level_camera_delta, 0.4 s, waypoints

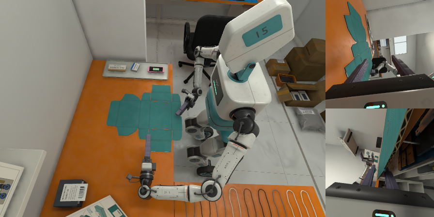R 156 1041 617, -61 0 -79, 0 100 0, 34. L -29 921 379, 1 0 100, 0 -100 0, 90. Base. Camera 1793, 5 84 54, 100 -5 0

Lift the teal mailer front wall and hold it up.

R500500500501500499466 L500500500 B500500500
